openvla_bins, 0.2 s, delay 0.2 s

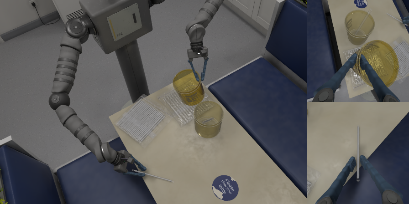R -56 354 1372, 69 49 53, -18 82 -54, 14. L 246 -125 1428, 15 91 38, -99 15 5, 4. Camera 2092, -13 -56 -82

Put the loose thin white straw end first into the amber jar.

139 133 125 131 139 145 16 128 128 128 128 128 128 6
